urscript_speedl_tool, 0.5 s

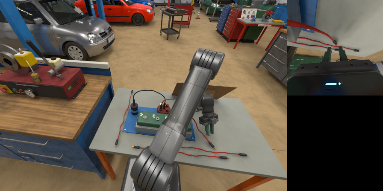R 435 725 443, 19 84 -50, 93 0 36, 25. Base. Camera 802, 0 67 75, 100 0 0

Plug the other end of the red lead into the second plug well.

speedl(in_tool([-0.016, -0.003, 0.031, -0.03, 0.01, -0.08]), a=5)
rq_move(198)
set_base([0.000, 0.000, 0.000])
